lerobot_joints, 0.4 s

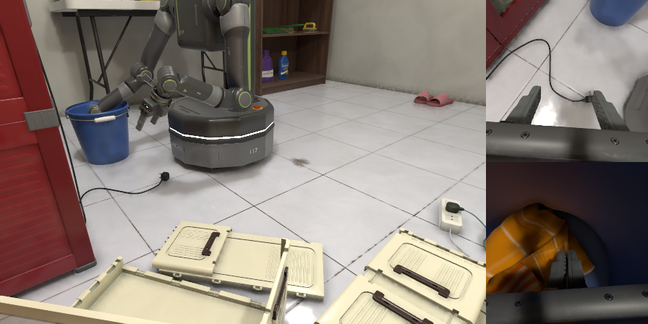R joints 27 11 33 22 -66 -141, 495 -282 36, -7 16 -99, 75 66 5, 3. L joints 3 11 114 41 -94 -49, 443 172 290, 27 -52 -81, -88 -47 0, 70. Torso joints 196. Camera 820 1244 634, -55 -72 -42, -79 61 -1
{"right_j1.pos": 27.2, "right_j2.pos": 11.0, "right_j3.pos": 33.4, "right_j4.pos": 22.5, "right_j5.pos": -65.7, "right_j6.pos": -140.8, "right_grip.pos": 2, "left_j1.pos": 2.6, "left_j2.pos": 10.8, "left_j3.pos": 113.6, "left_j4.pos": 41.3, "left_j5.pos": -93.6, "left_j6.pos": -49.1, "left_grip.pos": 63, "t1.pos": 195.7}

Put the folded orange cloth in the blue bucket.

{"right_j1.pos": 26.7, "right_j2.pos": 11.5, "right_j3.pos": 33.3, "right_j4.pos": 25.6, "right_j5.pos": -68.5, "right_j6.pos": -144.0, "right_grip.pos": 0, "left_j1.pos": 2.6, "left_j2.pos": 10.8, "left_j3.pos": 113.6, "left_j4.pos": 41.2, "left_j5.pos": -93.6, "left_j6.pos": -49.1, "left_grip.pos": 63, "t1.pos": 195.7}
